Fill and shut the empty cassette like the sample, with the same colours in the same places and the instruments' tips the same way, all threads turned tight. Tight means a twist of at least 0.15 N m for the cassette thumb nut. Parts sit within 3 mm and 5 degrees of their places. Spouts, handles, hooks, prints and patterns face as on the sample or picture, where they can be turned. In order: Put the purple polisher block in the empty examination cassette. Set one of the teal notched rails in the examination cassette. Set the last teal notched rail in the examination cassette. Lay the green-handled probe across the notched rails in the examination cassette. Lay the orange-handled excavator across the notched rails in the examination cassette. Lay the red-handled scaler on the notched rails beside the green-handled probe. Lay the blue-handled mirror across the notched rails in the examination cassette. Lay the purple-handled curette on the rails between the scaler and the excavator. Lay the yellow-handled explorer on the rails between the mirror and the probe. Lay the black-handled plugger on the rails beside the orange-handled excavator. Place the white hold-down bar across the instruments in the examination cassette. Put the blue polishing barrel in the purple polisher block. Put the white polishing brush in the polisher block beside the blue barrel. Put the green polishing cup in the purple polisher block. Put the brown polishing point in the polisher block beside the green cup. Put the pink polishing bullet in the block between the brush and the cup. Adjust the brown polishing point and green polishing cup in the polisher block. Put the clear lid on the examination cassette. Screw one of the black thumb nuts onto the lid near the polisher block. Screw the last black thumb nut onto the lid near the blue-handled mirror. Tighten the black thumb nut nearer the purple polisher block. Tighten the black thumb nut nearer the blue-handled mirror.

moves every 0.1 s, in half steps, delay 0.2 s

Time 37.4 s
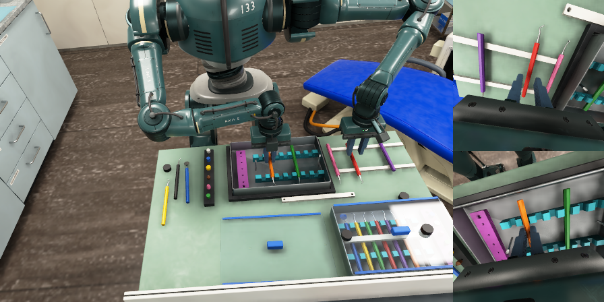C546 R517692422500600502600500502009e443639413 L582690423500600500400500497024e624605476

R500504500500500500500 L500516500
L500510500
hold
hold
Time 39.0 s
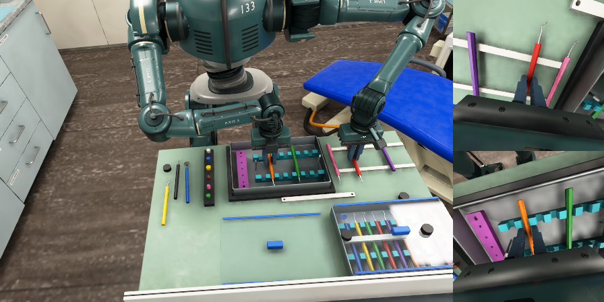C546 R517694422501600501600499502016e443639414 L582696423500600500400500497009e624606473

R500484500 L500484500
R498464499 L497468500
R494436498 L493444500
R478424496502500501508 L477434500
R444434487502498501500 L444444500
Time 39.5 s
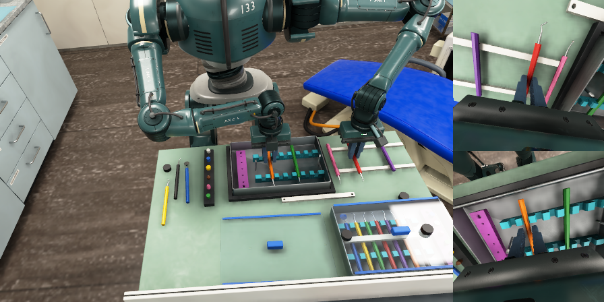C546 R517690422501600501600499502016e442638413 L581692423500600500400500497009e624605475

R416456478 L416466501
R398480475500498500500 L399484500
R394496474500496500500e388486507 L395496502e469492396
R392500473 L396500503e459492390
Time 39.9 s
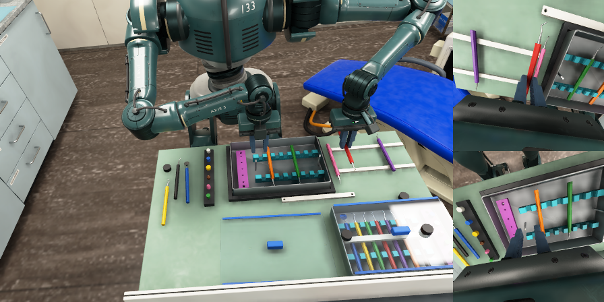C546 R506676419500600501600500503024e432632410 L571680422500600499400500497009e624604470

R391500474502496501500 L398500502e447496391
R391500474 L396502501e437502391
R392502473500496500500 L404510500
R392502473 L426532501
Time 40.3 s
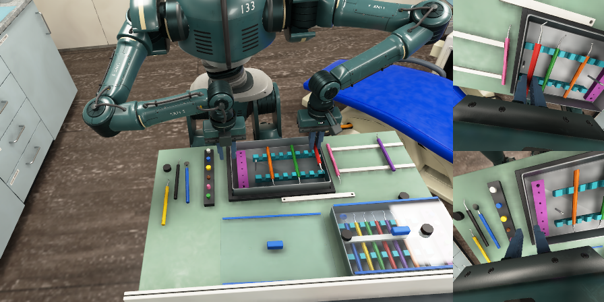C546 R483676413501600501600499505024e408630413 L548680423500600500400500497009e615603447

R401512477499498502500 L453544502
R423536481500498503500 L479540501
R450554489 L496528502
R478548496 L502512501
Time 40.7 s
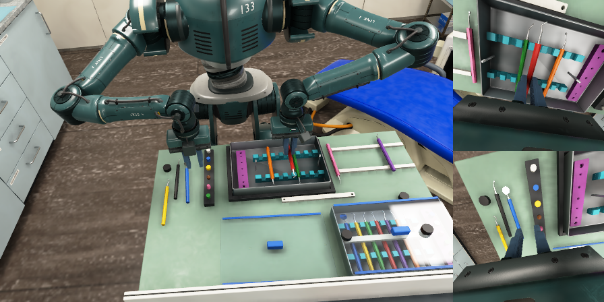C546 R460677407501600501600499507024e386626424 L532686422500600500400500497009e602607430

R494532498500500500500
hold
L501500498
R502500501
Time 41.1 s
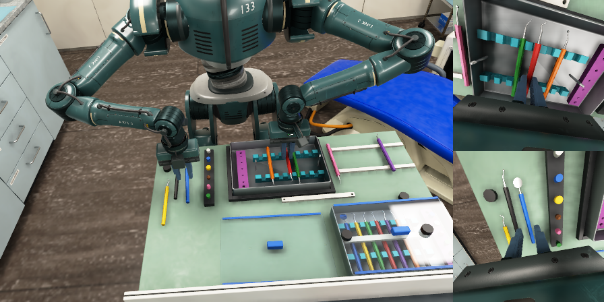C546 R453686406501600501600499508024e382628429 L531689423500600500400500497009e601609429

hold
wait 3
R500506500 L500504500
R500514500 L500510500
R500526500 L499518502
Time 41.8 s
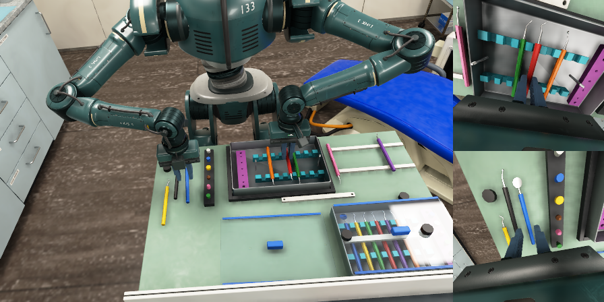C546 R453687406501600501600499508024e382629429 L531689422500600500400500497009e601609429

R500534500 L499522502
R499534502500498500500 L500520500
R500528500 L500514500
R500522500
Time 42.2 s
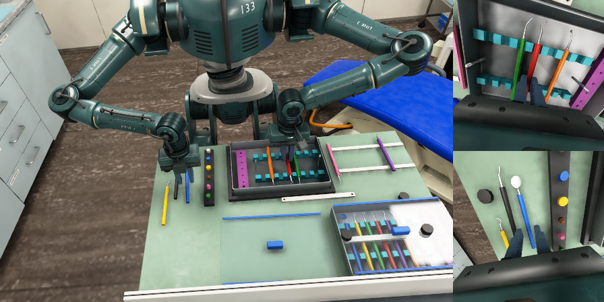C546 R453692406501600501600499508024e382631430 L531693423500600500400500497009e601611429

R500516500
R500508500
hold
R500500500
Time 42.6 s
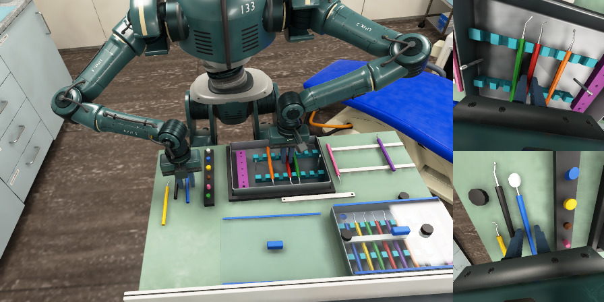C546 R453697406501600501600499509024e383633430 L531694423500600500400500497009e600612429

hold
R500500500500500500476 L500502500500500500510
L500502500500500500507
hold
hold
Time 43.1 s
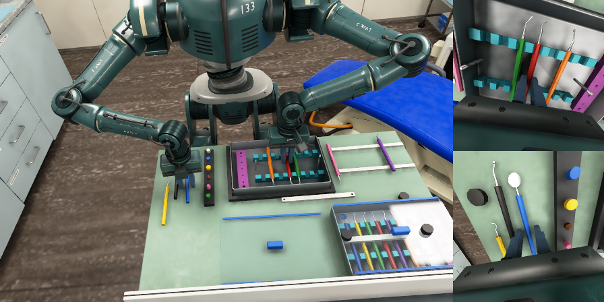C546 R453697406501600501600499509024e383633430 L531694423500600500400500497014e600613429

hold
hold
R500498500 L500498500
R500488500e498488496 L500488500
R500472500 L500476500500500500508
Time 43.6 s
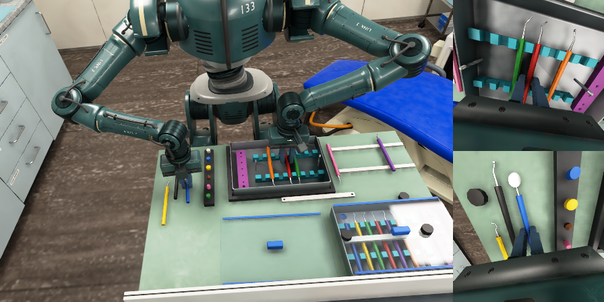C546 R453697406501600501600499509009e383633430 L531695423500600500400500497016e600613429

R500448500 L500454500
R501426498 L500432500e509460505
R500408500 L500414500e509448505
R498402499499502502500e496478492 L500408500e510448510
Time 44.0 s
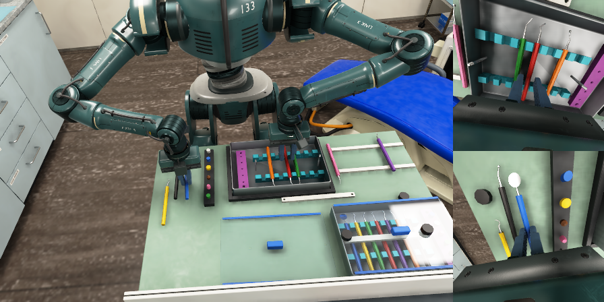C546 R453691406501600501600499509009e382630429 L531689423500600500400500497024e601610430

R500410500e498462486 L500418500e508458509
R500430500 L500440500e507468508
R501470498 L500478500
R500508500 L500510500
